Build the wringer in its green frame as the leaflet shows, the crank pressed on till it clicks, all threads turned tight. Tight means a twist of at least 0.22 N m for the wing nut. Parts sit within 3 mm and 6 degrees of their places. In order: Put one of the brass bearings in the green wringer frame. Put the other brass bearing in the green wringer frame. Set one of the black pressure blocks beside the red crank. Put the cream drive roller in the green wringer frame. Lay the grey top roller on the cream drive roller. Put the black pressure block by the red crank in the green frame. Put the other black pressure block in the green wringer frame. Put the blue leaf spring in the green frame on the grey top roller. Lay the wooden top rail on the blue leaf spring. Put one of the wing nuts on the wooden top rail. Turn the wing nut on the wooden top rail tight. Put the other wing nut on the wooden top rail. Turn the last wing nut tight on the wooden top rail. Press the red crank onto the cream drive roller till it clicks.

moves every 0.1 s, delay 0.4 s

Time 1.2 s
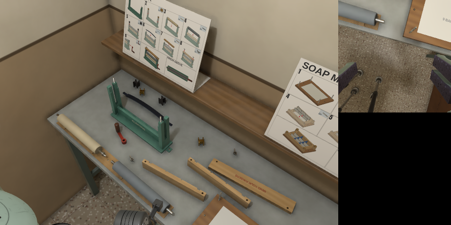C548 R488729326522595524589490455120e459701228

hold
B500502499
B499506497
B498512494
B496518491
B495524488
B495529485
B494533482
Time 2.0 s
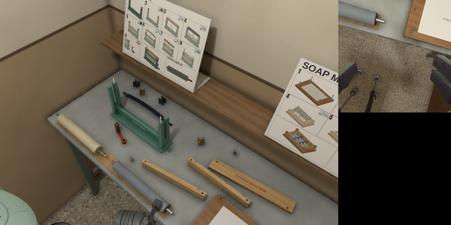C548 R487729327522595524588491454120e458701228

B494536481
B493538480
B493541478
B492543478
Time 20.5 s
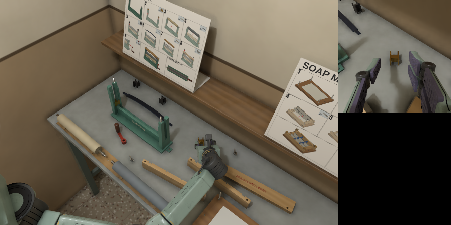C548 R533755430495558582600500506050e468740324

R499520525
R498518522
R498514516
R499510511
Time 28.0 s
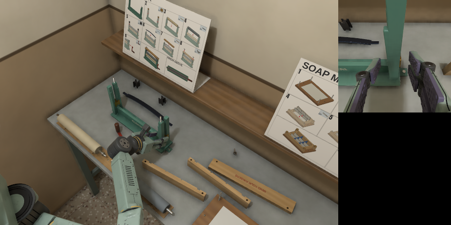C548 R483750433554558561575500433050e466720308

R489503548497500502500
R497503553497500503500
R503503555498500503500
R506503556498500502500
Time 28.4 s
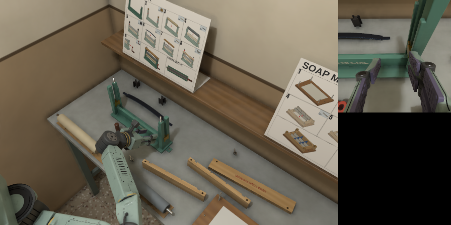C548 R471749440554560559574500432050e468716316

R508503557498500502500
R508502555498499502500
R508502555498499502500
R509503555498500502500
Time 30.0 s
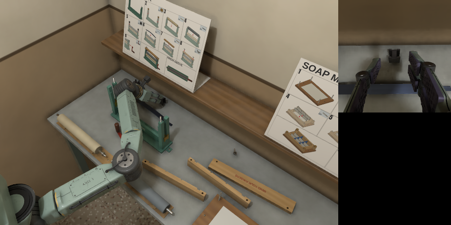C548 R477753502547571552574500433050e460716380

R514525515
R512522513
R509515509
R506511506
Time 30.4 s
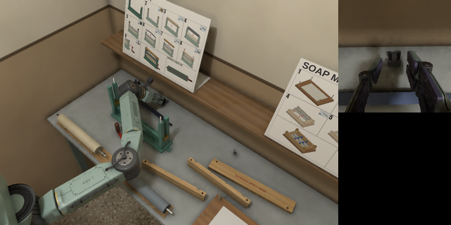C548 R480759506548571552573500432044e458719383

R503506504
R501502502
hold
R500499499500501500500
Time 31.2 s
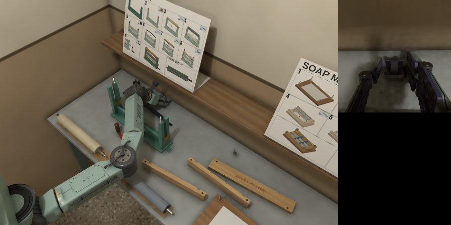C548 R486769512548571552573500432044e454725389

hold
hold
hold
hold
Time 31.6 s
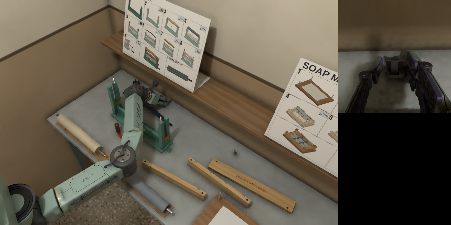C548 R485769512549571551573500432042e454725390

hold
R500500500500500500493
R500500500500500500504
hold
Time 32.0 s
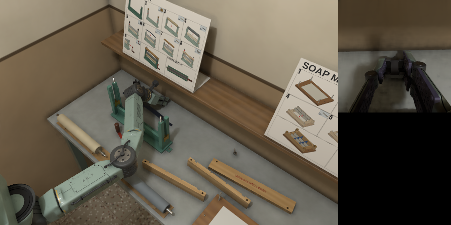C548 R485769512549571551573500432029e454725390

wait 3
R500489500
R499478497
R493476482500503500500
R486482466500507500500
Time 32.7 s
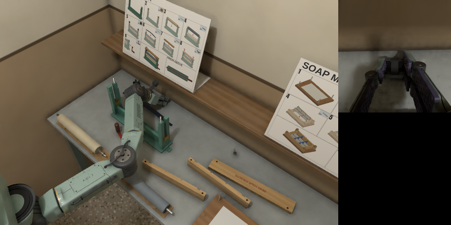C548 R485769512549571551573500432029e454725390

R483488458500509500500
R482490457500509500500
R481491454500510500500
R480491453500510500500
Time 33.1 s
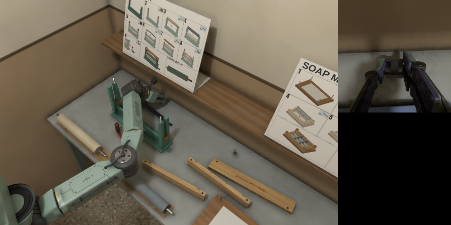C548 R483761506550570550571500429029e456722387

R480491453499510500500
R480492454499510501500
R481493456499509501500
R483495461499508500500
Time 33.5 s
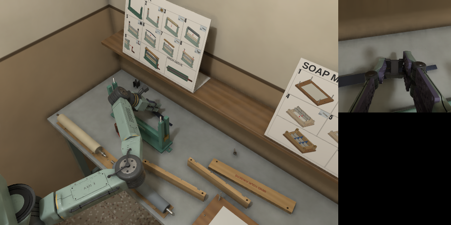C548 R475756487557569544561501421029e463717374

R484499464499508500500
R484503464499508501500
R482509460499508501500e503495488
R481514458499509501500e501482488
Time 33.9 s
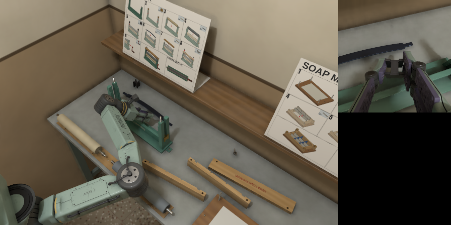C548 R467753469562569537550501414029e466714365

R481517459499509500500e498472490
R483519463499508501500e498480492
R490522477499505501500e500497497
R496526490
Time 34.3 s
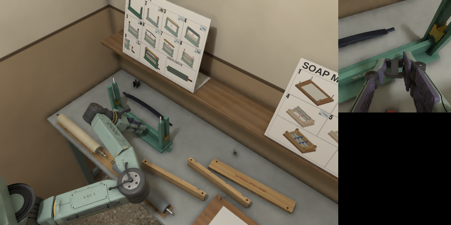C548 R459755453565570530541501409029e467712359

R499522498
R499514500
hold
R500502500
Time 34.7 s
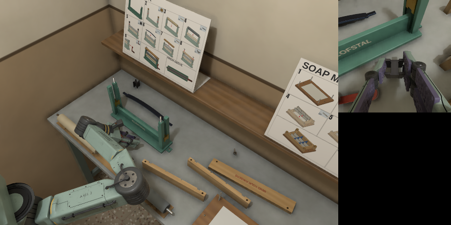C548 R454763440567570523532500405029e467705355

hold
hold
R500500500500500500515
hold
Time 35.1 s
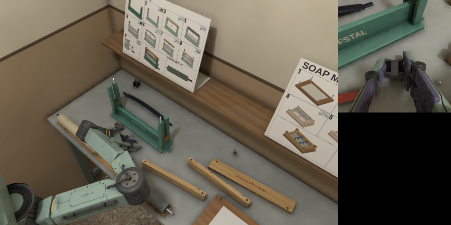C548 R454768440567570523532500405029e468709356

hold
hold
hold
hold
hold
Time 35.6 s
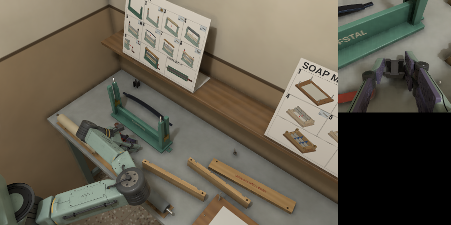C548 R454768440567570523532500405040e468709356

hold
R496495498500500500514
R491488497e496482502
R486480496e492471505
R481476496498498500500e492473505
R474477499494490499500
R470481504490481497500
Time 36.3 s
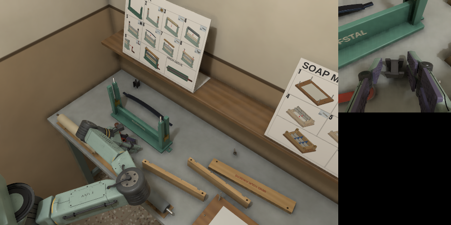C548 R453768439567570523532500405046e468708356

R467486509486475496500
R467490511485473496500e495495512
R467490511484472496500e495497513
R467490510484471496500
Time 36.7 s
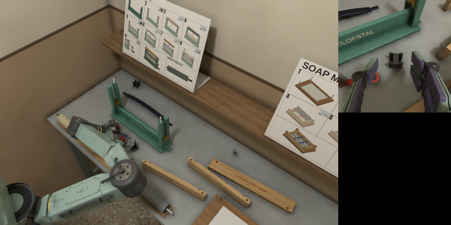C548 R445759438566571524538497407058e464698358

R466489511484471496500
R466490511484471496500
R467491511484471496500
R467490511485471497500e494502516
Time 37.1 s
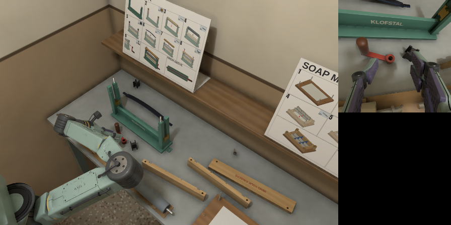C548 R431753442559573533569476432058e462693363

R467490511485471497500e493504518
R466490510484471496500e490500520
R466490510484471496500
R467490510484471496500
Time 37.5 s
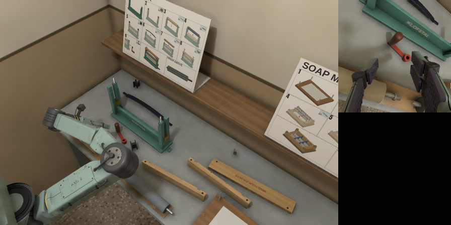C548 R416749447548579538587459474058e458689369

R468490510485472496500
R468490510485472496500
R474493508488477497500
R481495506491483498500
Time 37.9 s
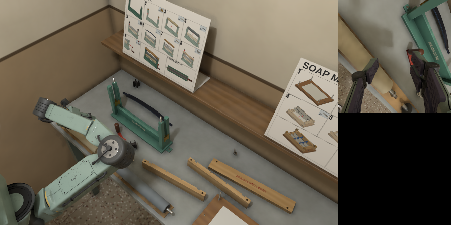C548 R402745451536585537586454523058e454689377

R491497502495492499500
R497499501
hold
hold
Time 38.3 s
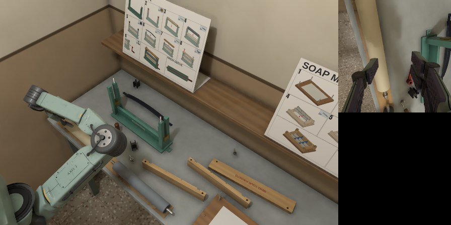C548 R389741455528591531566459563058e447687386

R500509500
R499518501
R497528502501499501500
R496534502
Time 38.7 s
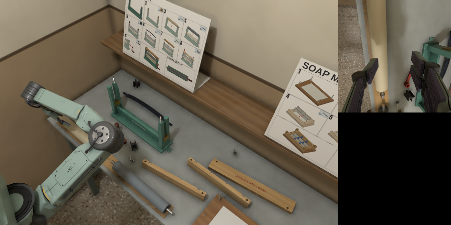C548 R386740456527592529561461569058e445687389

R498534502
R498532501
R499529501
R499526500e502514505
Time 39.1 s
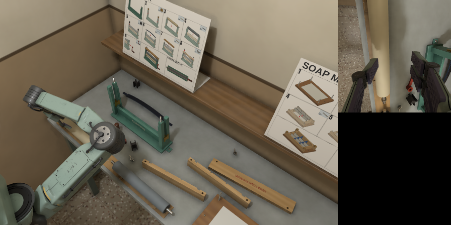C548 R386747457526592529561461569058e446690390

R500520499e502513504
R500515499
R500508500
hold
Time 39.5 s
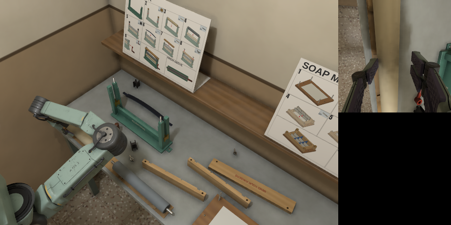C548 R385761457526592530561461569058e446696393

hold
hold
R500499500500500500460
R500500500500500500460
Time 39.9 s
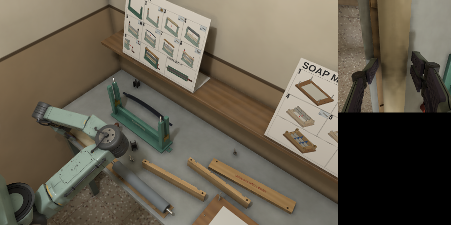C548 R385768457526592530561461569058e447700394

R500500500500500500460
R500500500500500500460
R500500500500500500460
R500500501500500500490
R500500501500500500490
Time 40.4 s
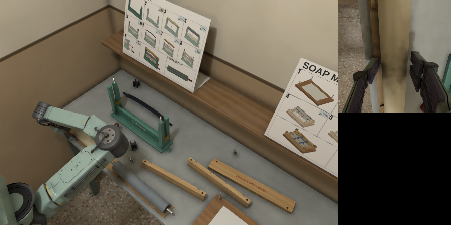C548 R385767457525592530561461569053e447700394

R500500500500500500490
hold
hold
hold
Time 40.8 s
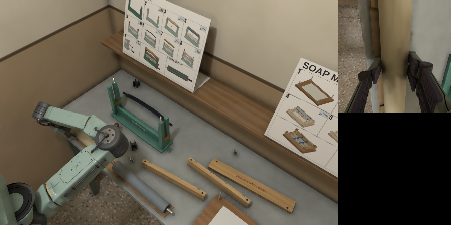C548 R385768457525592530561461569044e447700394

hold
R500488501
R502476501
R509465502502500498500
R518459501503501497500
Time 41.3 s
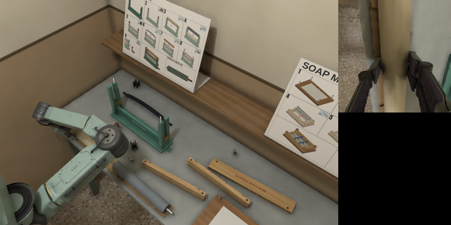C548 R385768457525592530561461569044e447700394

R531459503504501495500
R541462504505500494500e514488472
R546464505506500494500e519504473
R546464505506501493500e517503474
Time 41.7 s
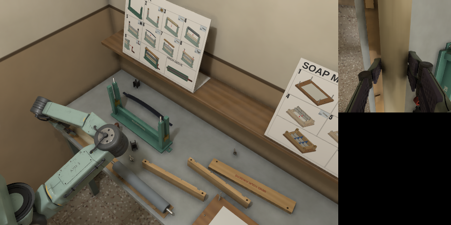C548 R387758458526591531560460569044e447696392

R545465505506501493500e512496474
R545464505506501493500e510490472
R545464505506500494500
R545465505506500493500
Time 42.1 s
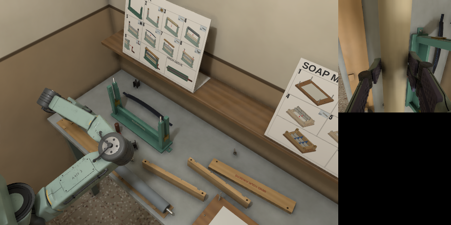C548 R405742459533587537557451566044e453692381

R546465505506501493500
R543467505506501494500e507503482
R541471505506501495500e509514488
R538477506506500495500e508512489
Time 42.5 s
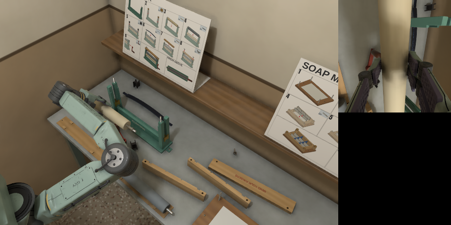C548 R424728462541580544552440561044e458690369

R536482507506500496500
R535485507506500497500
R527492506505500498500
R518496504504500499500
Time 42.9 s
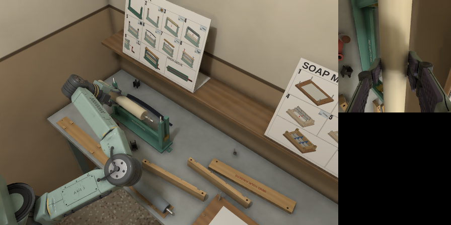C548 R443716464547573549547432556044e462691361

R508497502
hold
hold
hold
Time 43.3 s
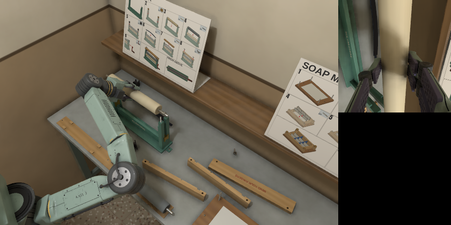C548 R456712467549568555545426551044e464694355

hold
hold
hold
R499497498
hold
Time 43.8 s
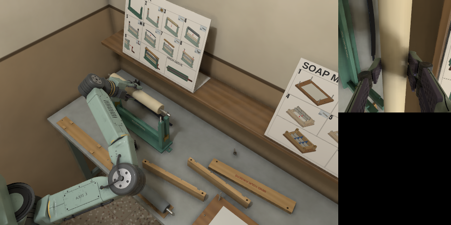C548 R458712467549567555545426550044e464695355

R499497499
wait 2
R499504499
R499511499
R499519499501499499500
R498522499
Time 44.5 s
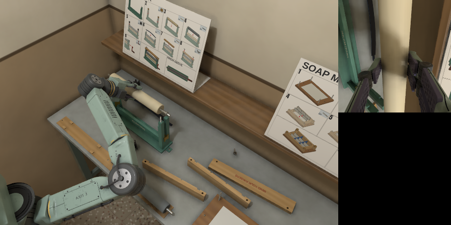C548 R457712467549567555545426550044e464695354

R498519499
R499515499
R500512499
R499515499
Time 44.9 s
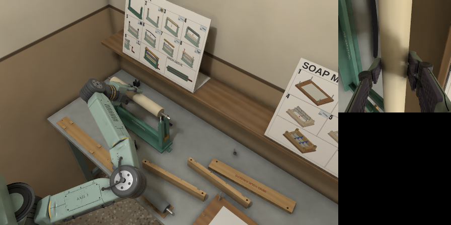C548 R457718467549567556544425550044e465697354

R499524499
R500532499e504520500
R500535499e505522498
R499535499
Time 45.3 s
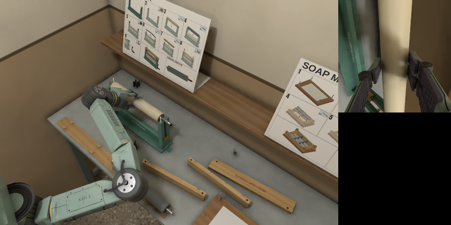C548 R457726467549567556544425550044e467701353

R499527499
R500519500
R499513499500500500500
R499510499
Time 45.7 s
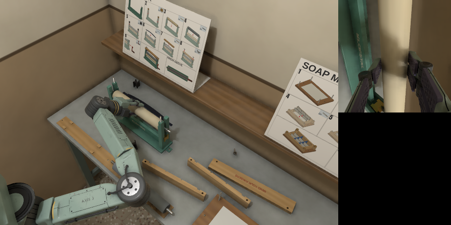C548 R457740467549566557544425550044e468708353

R499505499
hold
hold
hold
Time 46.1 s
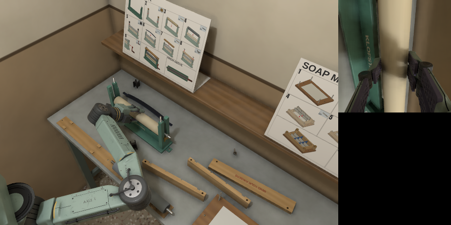C548 R457750467549567556544426550044e469713353

R500500500500500500514
hold
hold
R500501500
hold
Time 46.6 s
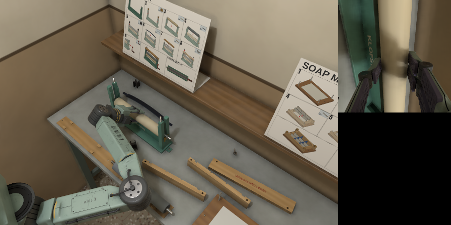C548 R457751467549567556544426550044e469714353

hold
hold
hold
R500501500
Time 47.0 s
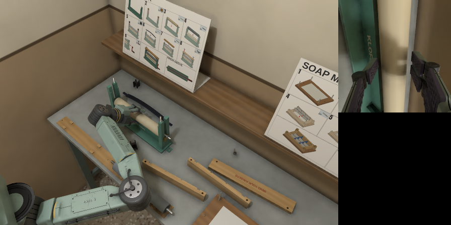C548 R457751467549567556544425550058e469714353

hold
hold
hold
R497495496
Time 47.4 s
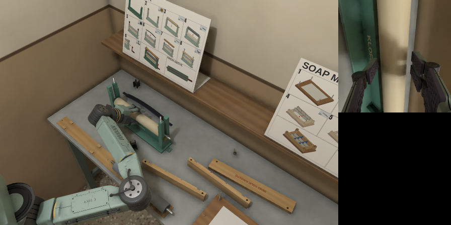C548 R457751467549567556544425550058e469714353

R493490491
R488483486
R487480480499500501500
R492483469493500506500
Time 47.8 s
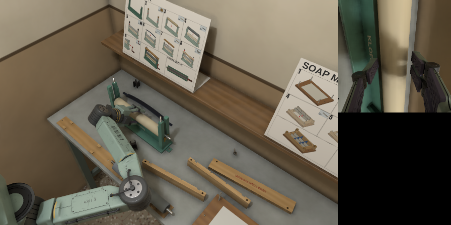C548 R457751467549567556544426550058e469714353

R500490458487500511500
R507495451483500515500
R511498447480500517500e501500469
R513499446479500518500
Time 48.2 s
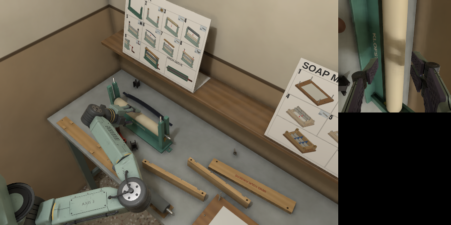C548 R452744459548568555545427551058e469711349

R512500447479500518500
R512499446478500518500e496488478
R512499446478500519500e492473475
R512498446479501519500e489468477
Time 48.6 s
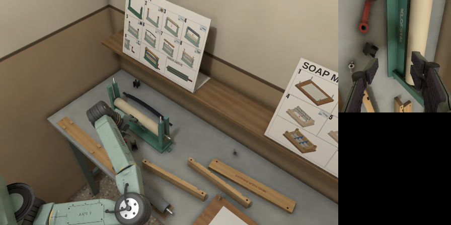C548 R455742439531588536558453567058e469708337

R513498446479501518500e488469481
R513498446478500518500e492481488
R512497449479500518500e494486493
R509498459483500515500e494485496
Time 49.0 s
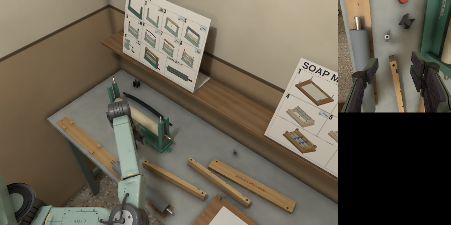C548 R460741416505600507565491575058e468703326

R506498472488500510500e495489498
R504499486
R502500495
R501500499499500500500
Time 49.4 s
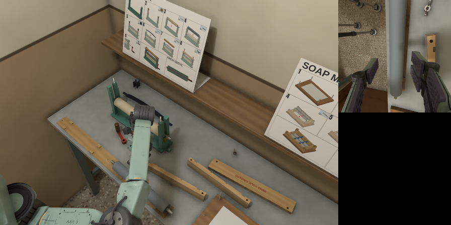C548 R465740394480596478563530572058e464694319

hold
R500502500
R499509500
R498518501
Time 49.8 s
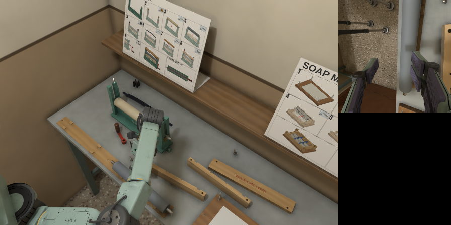C548 R466740389474592471561539570058e463692318

R498528501499501500500
R497534501
R498535501
R498531501e502505501
